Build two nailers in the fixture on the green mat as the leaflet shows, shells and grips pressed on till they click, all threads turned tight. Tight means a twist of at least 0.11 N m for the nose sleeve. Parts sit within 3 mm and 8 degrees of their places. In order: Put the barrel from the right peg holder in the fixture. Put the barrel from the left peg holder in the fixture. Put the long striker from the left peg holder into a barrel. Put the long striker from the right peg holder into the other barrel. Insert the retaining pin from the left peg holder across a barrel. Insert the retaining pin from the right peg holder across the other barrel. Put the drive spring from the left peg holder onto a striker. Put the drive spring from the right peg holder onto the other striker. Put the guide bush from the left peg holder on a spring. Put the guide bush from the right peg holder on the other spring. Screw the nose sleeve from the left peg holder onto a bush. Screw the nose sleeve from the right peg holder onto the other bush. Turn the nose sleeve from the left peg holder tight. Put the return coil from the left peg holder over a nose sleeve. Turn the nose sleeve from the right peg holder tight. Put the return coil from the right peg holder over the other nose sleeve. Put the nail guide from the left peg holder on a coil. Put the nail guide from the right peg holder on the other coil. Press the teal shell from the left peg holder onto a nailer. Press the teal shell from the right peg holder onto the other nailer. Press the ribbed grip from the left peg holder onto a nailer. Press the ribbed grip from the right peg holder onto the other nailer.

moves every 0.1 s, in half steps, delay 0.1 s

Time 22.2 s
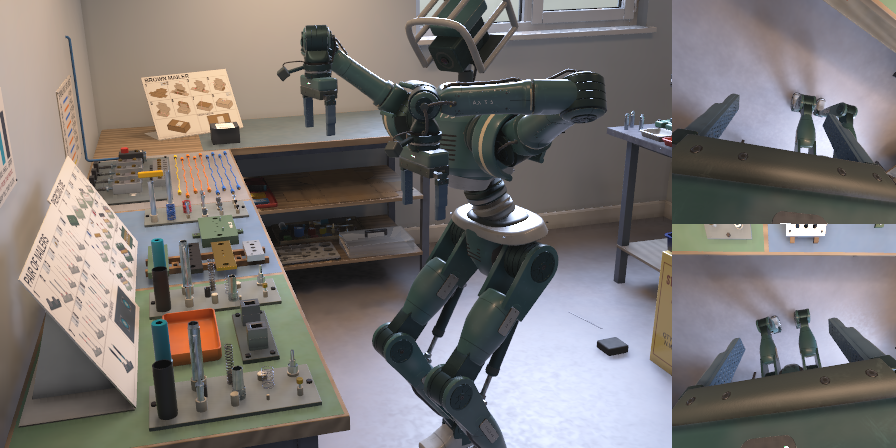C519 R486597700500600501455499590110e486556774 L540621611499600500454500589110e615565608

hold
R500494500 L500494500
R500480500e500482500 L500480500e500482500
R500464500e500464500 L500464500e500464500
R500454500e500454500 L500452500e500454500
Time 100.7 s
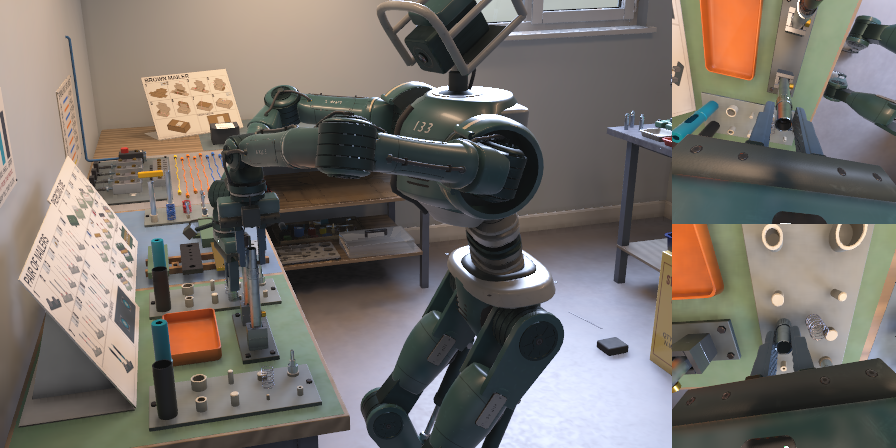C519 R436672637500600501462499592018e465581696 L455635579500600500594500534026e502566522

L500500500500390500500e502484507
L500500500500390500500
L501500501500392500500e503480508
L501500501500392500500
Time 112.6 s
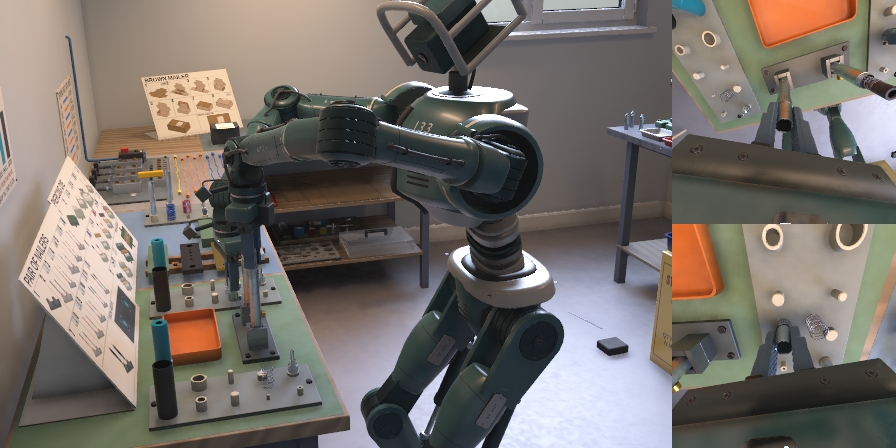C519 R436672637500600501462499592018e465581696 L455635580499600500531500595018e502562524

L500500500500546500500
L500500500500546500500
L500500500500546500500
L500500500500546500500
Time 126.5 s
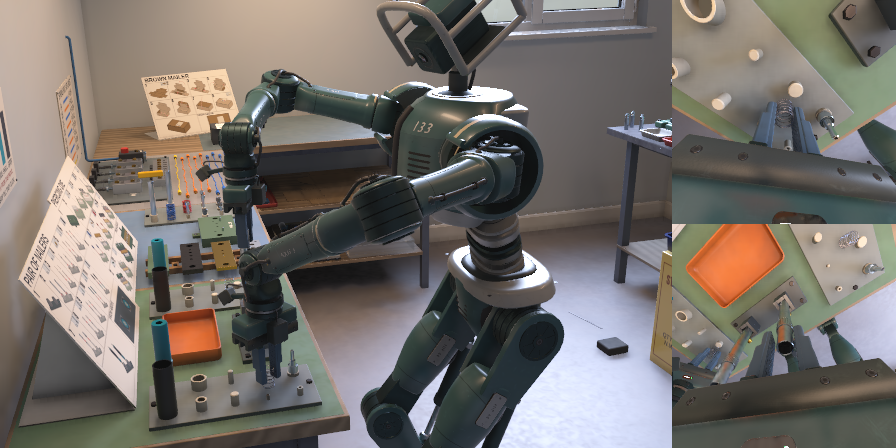C519 R449634607500600502505498600026e464569679 L464676542499600500572500570021e516585502

R499500501500392500500
R500500500500392500500e499506501
R500500500500398500500
R500500500500436500500
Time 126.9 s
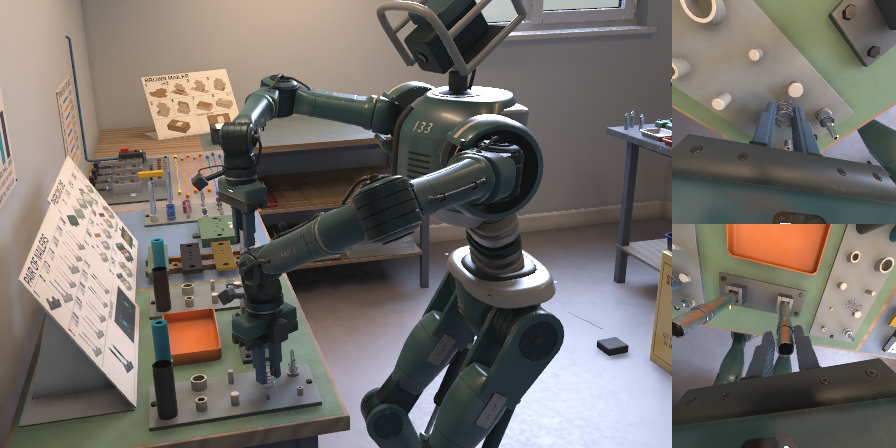C519 R449634607500600501432499573026e464572680 L464676542499600500572500570021e515585502

hold
R500500500
hold
R500500500500508500486
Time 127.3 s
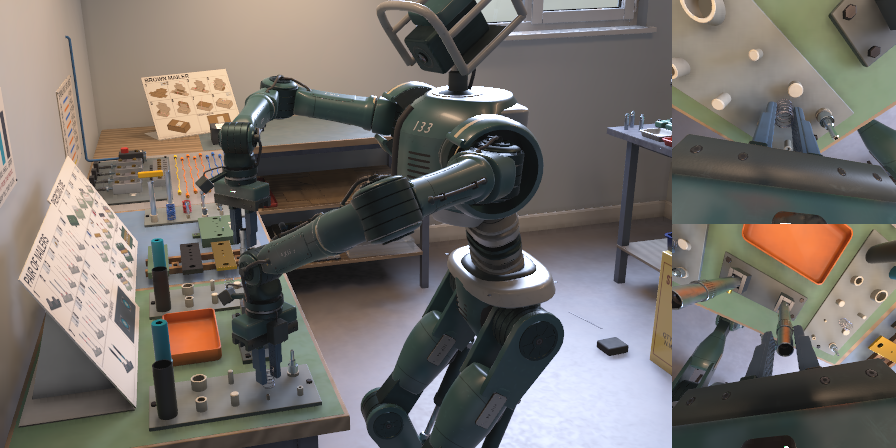C519 R449634607500600501419499559026e463573680 L464676542499600500572500570021e515585502

R500500500500544500500
R500500500500586500500
R501500499500604500500e503486494
R501500499500608500500
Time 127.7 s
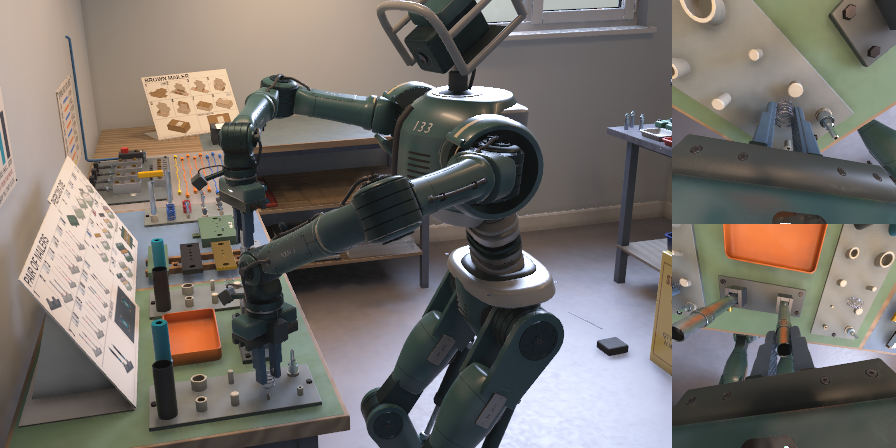C519 R449634607500600501451499587018e464573680 L464676542499600500572500570021e515585502

R501500499500608500500
R501500499500610500500
R501500499499610499500e504482498
R501500499497608500500
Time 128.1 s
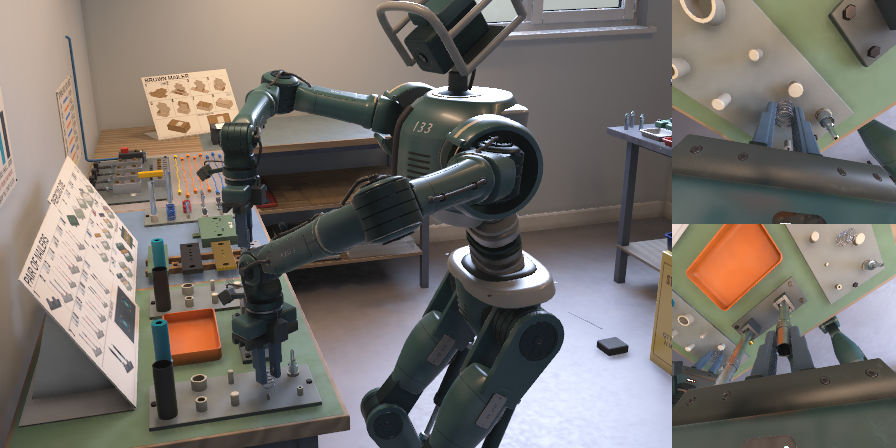C519 R449634607500600502529498596018e464570679 L464676542499600500572500570021e515585502

R501500499497608500500
R500500497499610499500
R499500499499610499500
R500500500500608500500e506482497
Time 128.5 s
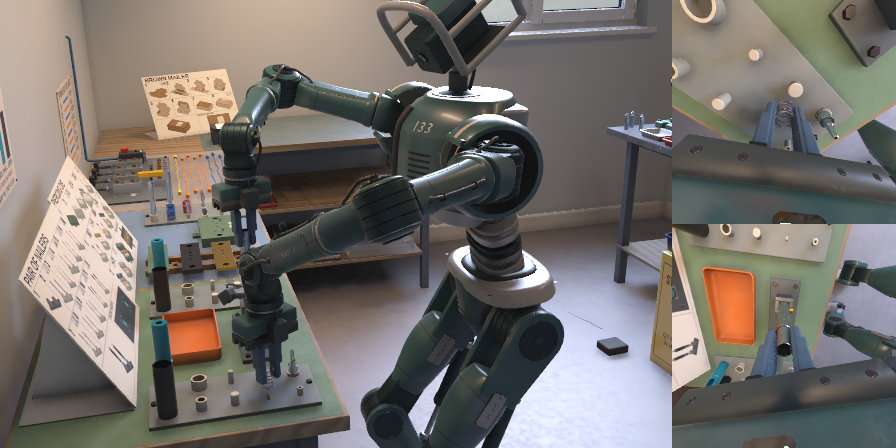C519 R449634607500600501590499544018e465566678 L464676542499600500572500570021e515585502

R500500500499608501500
R500500500500610500500
R500500500499608499500
R500500500499608499500e507478495
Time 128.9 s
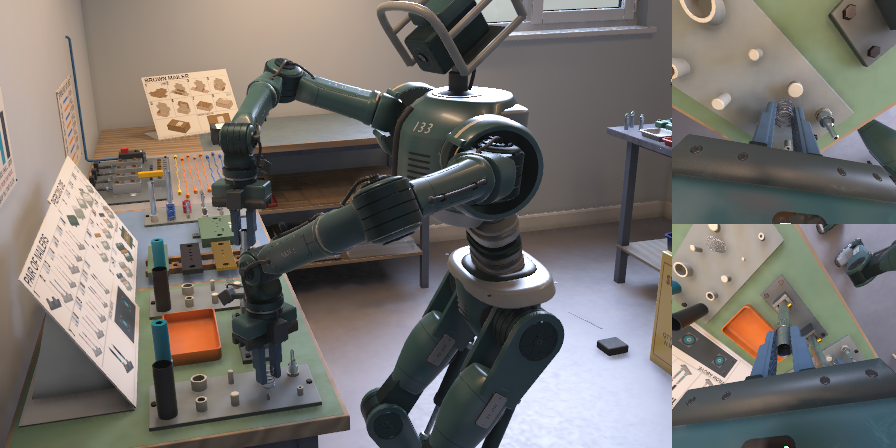C519 R449634607500600501594501465018e466563678 L464676542499600500572500570021e516585502

R500500500500608500500
R501500499500608500500
R500500500500608500500
R501500501499608499500
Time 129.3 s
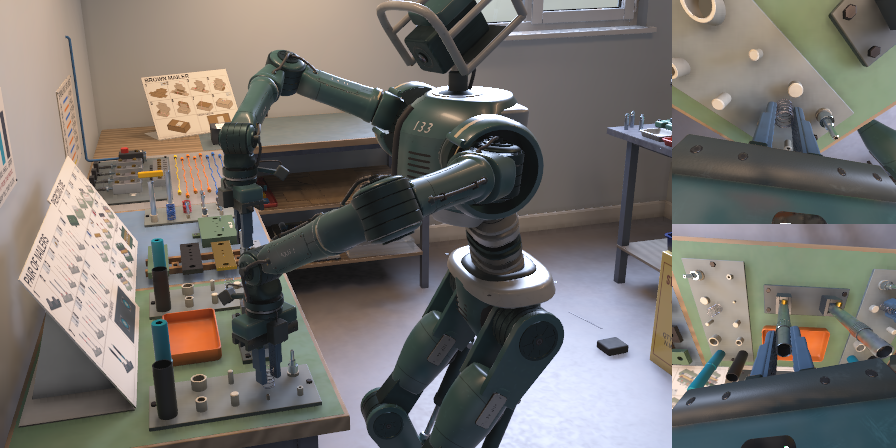C519 R449634607499600501539501408018e467558676 L464676542499600500572500570021e515585502

R501500501499608499500e511476491
R500500500499608499500
R500500500500608500500
R500500500500608500500
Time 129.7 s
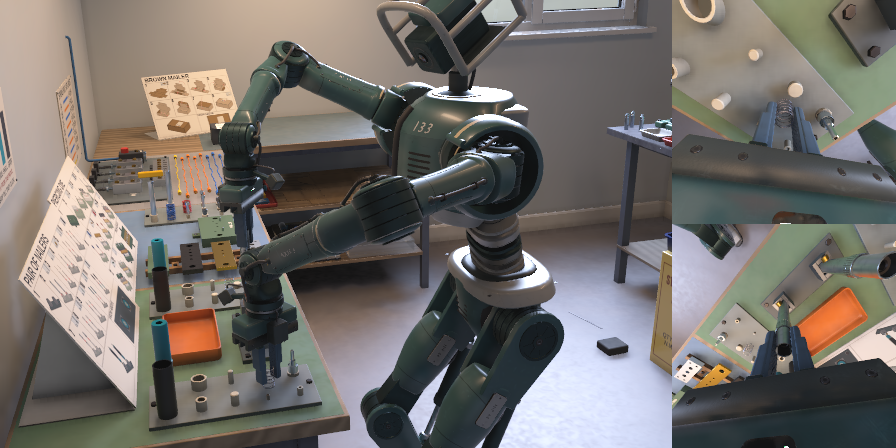C519 R449635607499600501460501408018e470554674 L464676542499600500572500570021e515585502

R500500500500608500500
R500500500500608500500
R499500501500610500500e518470481
R500500503500600500500
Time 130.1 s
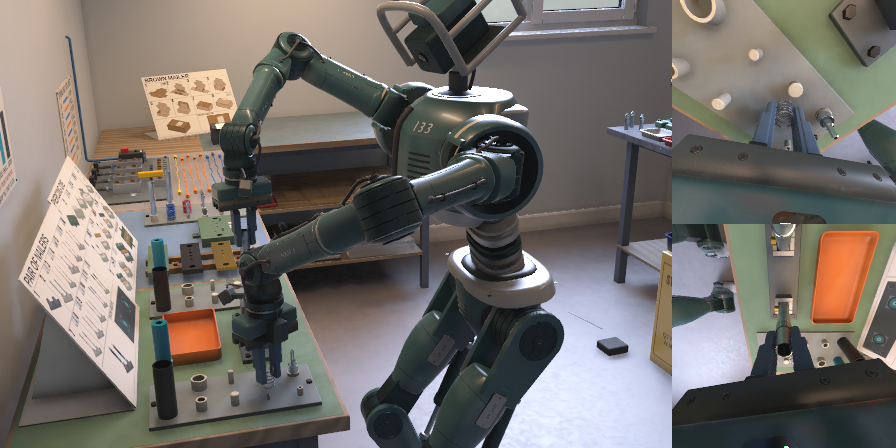C519 R449635607500600501406500466018e472549671 L464676542499600500572500570021e516585502

R499500501500564500500
R500500500
R500500500500504500500
hold
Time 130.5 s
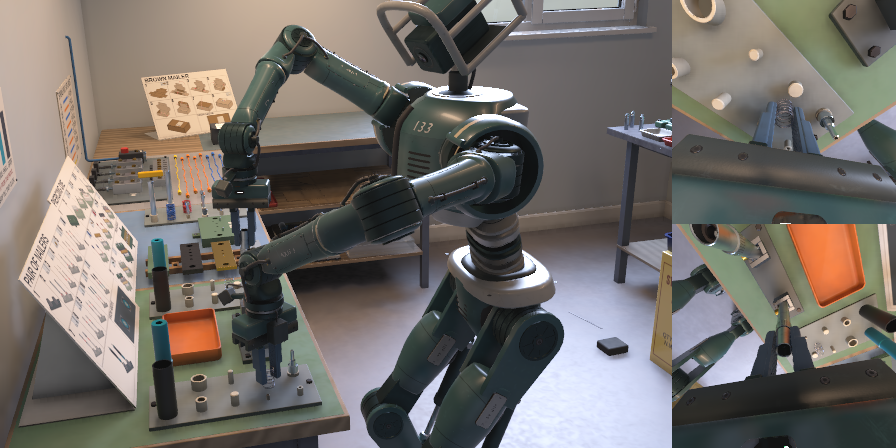C519 R449635607500600501400500504018e475545668 L464676542499600500572500570021e515585502

hold
R500500500500454500510
R500500500500410500508
R500500500500394500500
R500500500500392500500
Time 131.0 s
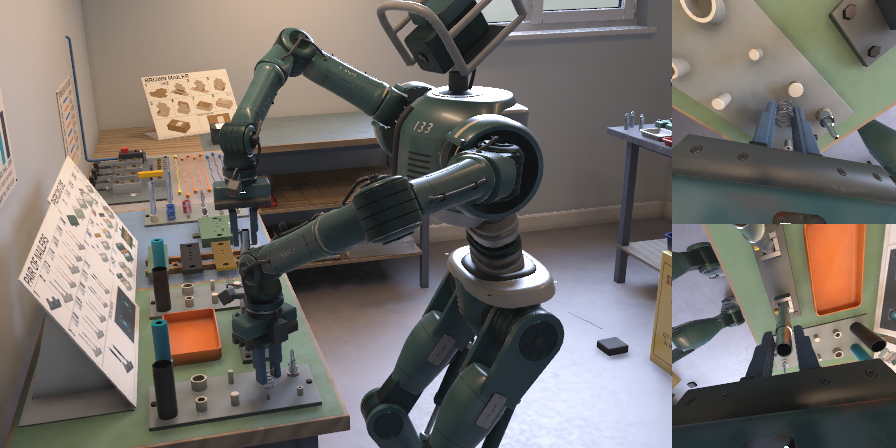C519 R449634607500600501404500471026e473547670 L464676542499600500572500570021e515585502

R500500497500390500500
R500500497500392500500
R501500499500392500500
R500500500500394500500
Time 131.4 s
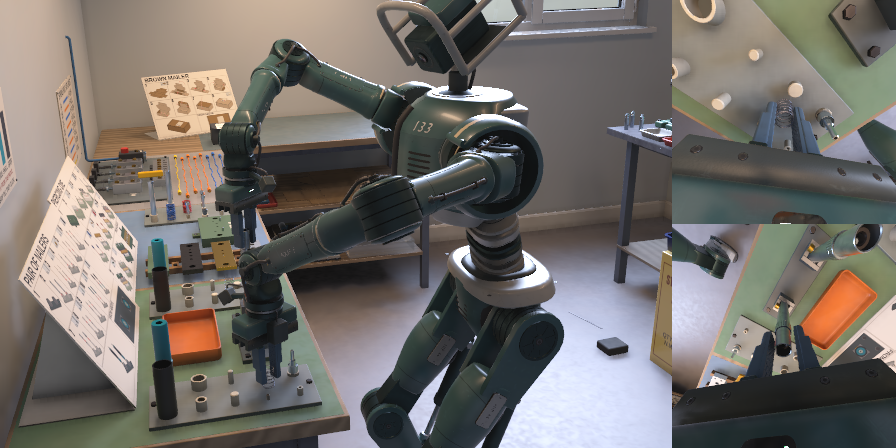C519 R449635607500600501455501411026e470553674 L464676542499600500572500570021e515585502

R500500500500392500500e492518509
R500500500500392500500
R501500499500390500500
R501502499500390500500
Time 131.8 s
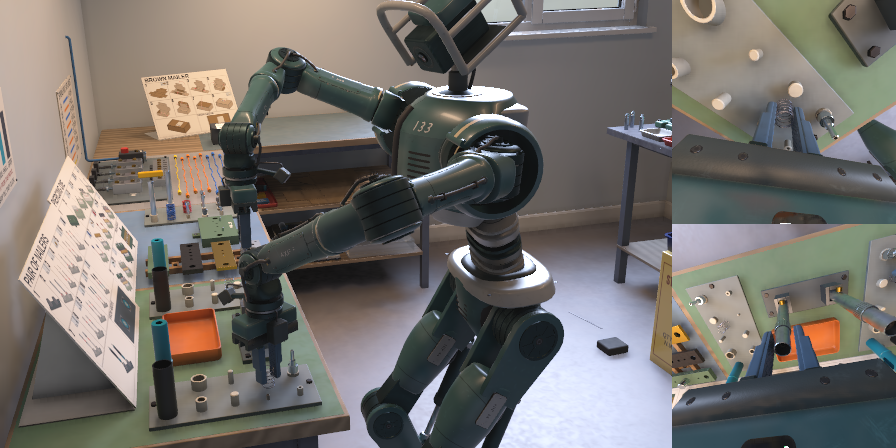C519 R449634607500600501533501406026e468558676 L464676542499600500572500570021e515585502

R500500500500392500500
R500500500500392500500e495516506
R500500500500392500500
R500500500500392500500
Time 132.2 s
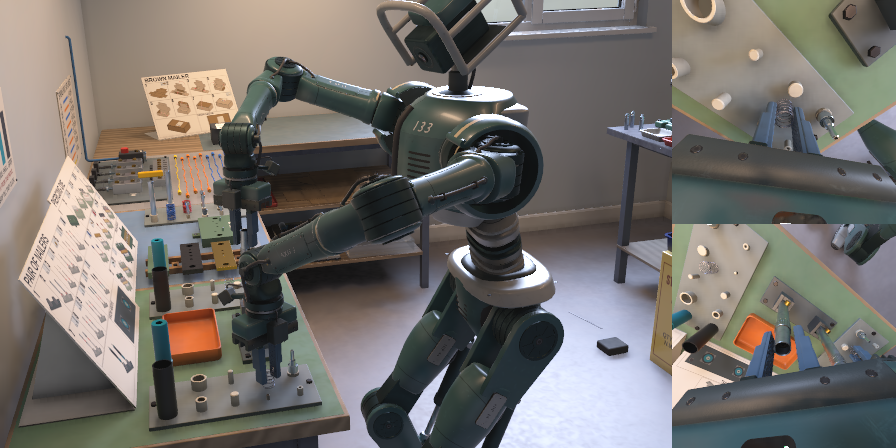C519 R449635607500600501592501460026e466562678 L464676542499600500572500570021e515585502

R500500500500392500500
R500500500500392500500
R500500500500392500500e497510500
R500500500500392500500
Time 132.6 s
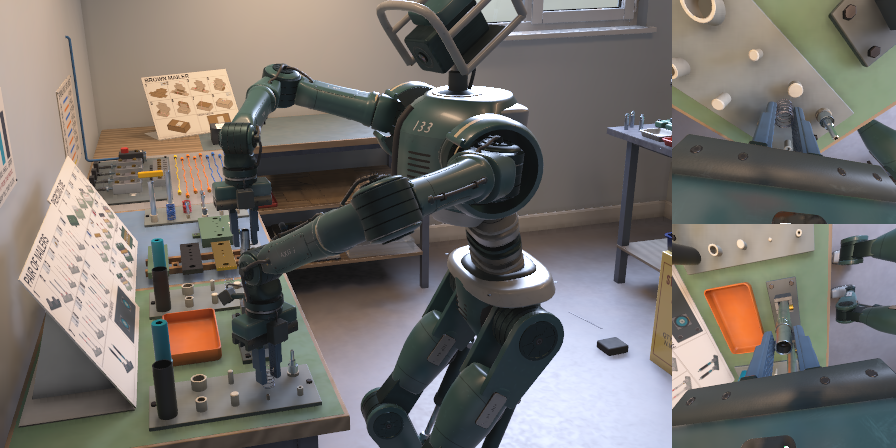C519 R449635607500600501592500539026e465567679 L464676542499600500572500570021e515585502

R500500500501392501500
R500500500503392500500
R500500500501390499500
R499500501501392499500
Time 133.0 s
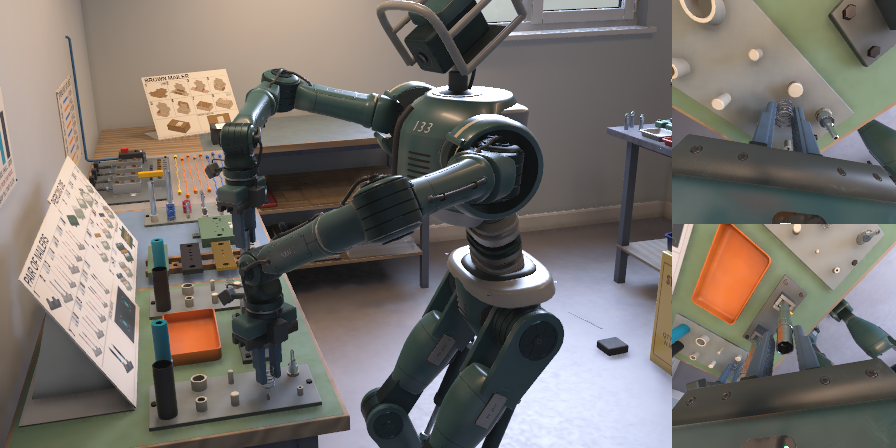C519 R449635607500600501535499594026e464569679 L464676542499600500572500570021e515585502

R499500501500392500500e499508501
R499500501500392500500
R500500500500392500500
R500500500500398500500
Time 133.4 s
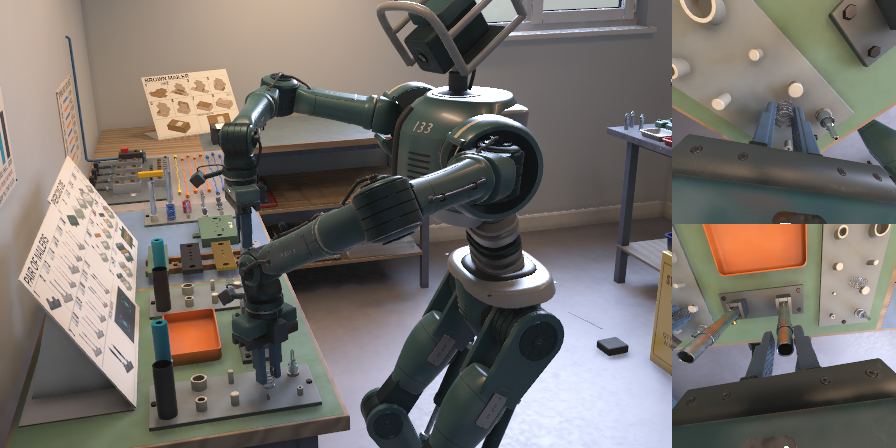C519 R449635607500600502456498590026e464572680 L464676542499600500572500570021e515585502

R501502501500436500500
R500500500500478500500
R500500500
hold
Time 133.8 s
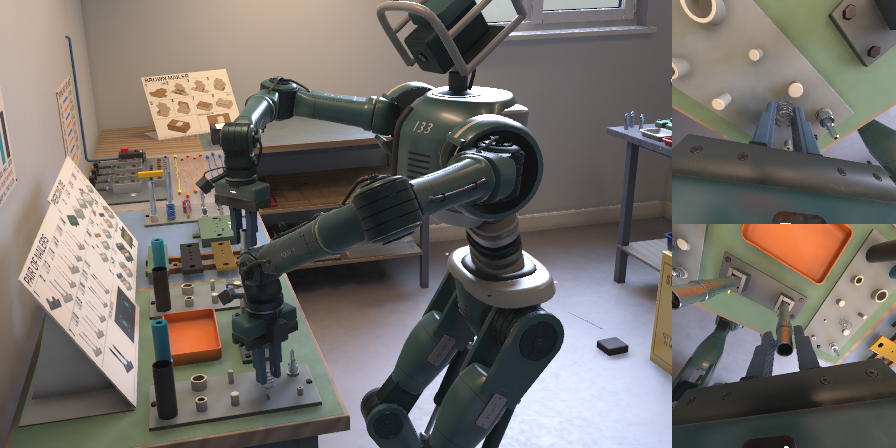C519 R449635607500600501419499559026e463574680 L464676542499600500572500570021e516585502

R500500500500508500486
R500500500500546500500e501490496
R500500500500586500500
R501500499500604500500
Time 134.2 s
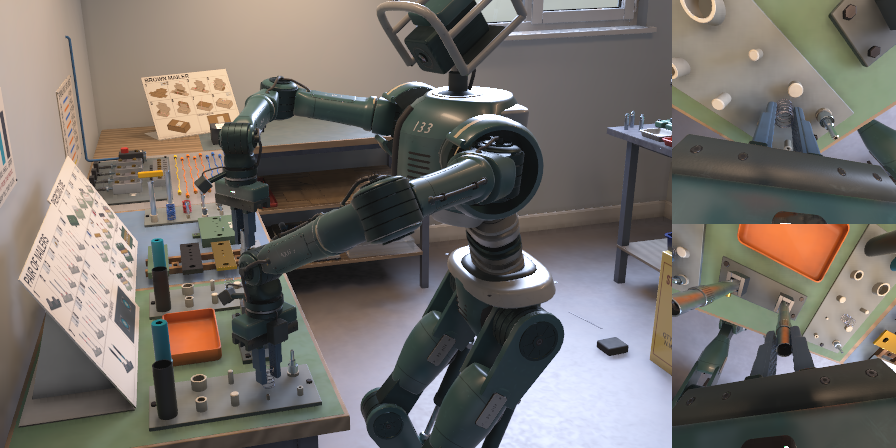C519 R449635607500600501428499570018e464573680 L464676542499600500572500570021e515585502

R501500499500608500500
R501500499500608500494e503486497
R501500499500608500500
R501500499499608499500
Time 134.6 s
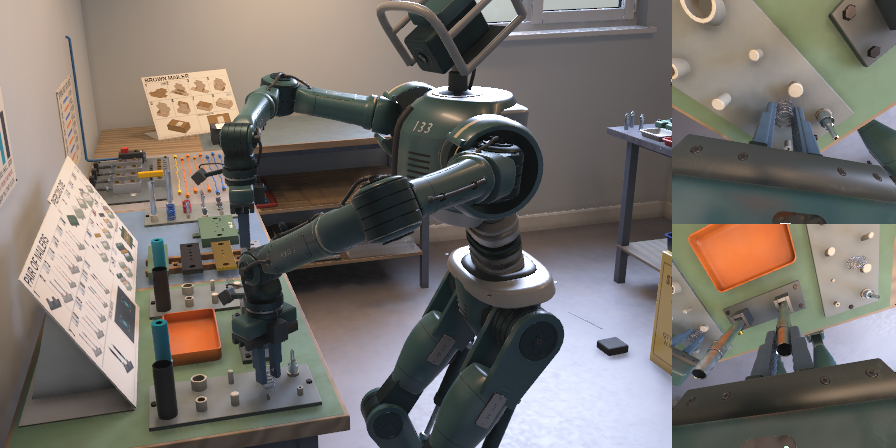C519 R449635607500600502499498600018e464571679 L464676542499600500572500570021e515585502

R501500499497608500500e504484498
R500500497497610500500
R500500497499608499500
R500500497499608499500
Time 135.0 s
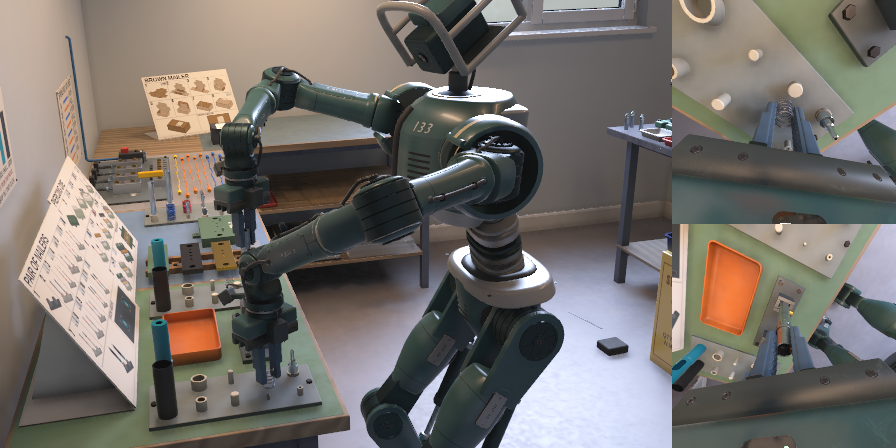C519 R449635607500600502572499569018e465567679 L464676542499600500572500570021e515585502

R501500499497610500500e504482498
R501500499497608500500
R500500500497608500500
R500500500499608499500
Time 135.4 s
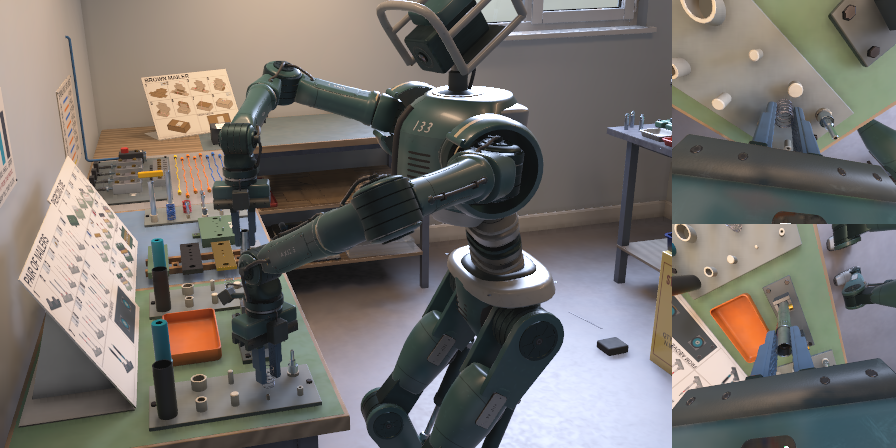C519 R449635607500600501600500495018e466564678 L464675542499600500572500570021e515585502

R499500499499608499500e507480493
R501500499500608500500
R501500499500610500500
R500500500499610499500
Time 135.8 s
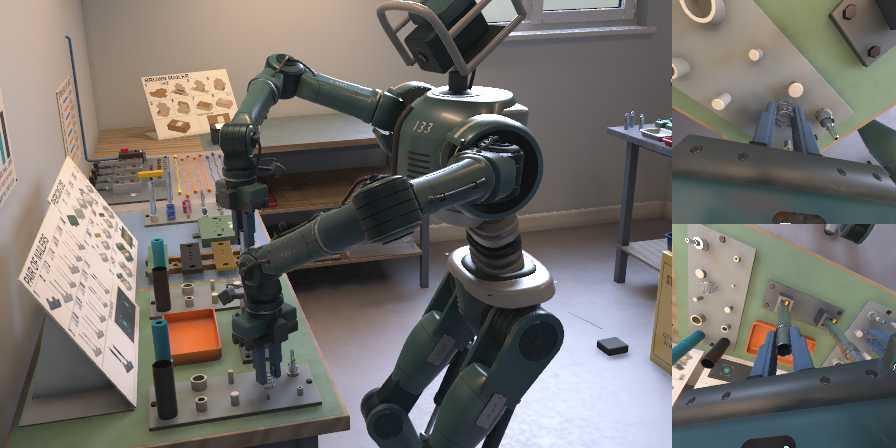C519 R449635607500600501565501424018e467560676 L464676542499600500572500570021e515585502

R500502500499608499500
R500502500499608499500e511476491
R500502500500608500500
R500502500500610500500
